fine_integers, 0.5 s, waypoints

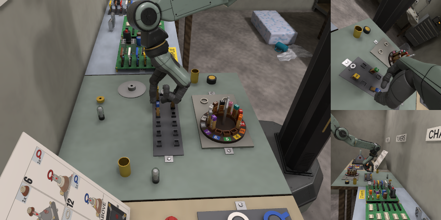R 525 369 68, 25 21 -94, -96 -8 -27, 6, tips 28 21 149, 27 51 139, 7 43 87, -13 42 77. Camera 454 967 572, 9 -74 -66, -99 -12 1
52495,36867,6791,-20897,18791,-722,637,2800,2136,14877,2714,5065,13906,688,4301,8706,-1319,4156,7667

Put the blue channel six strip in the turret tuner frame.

52871,36711,5072,-21207,18383,-723,640,2827,2100,14898,2695,5095,13933,682,4350,8675,-1323,4117,7667
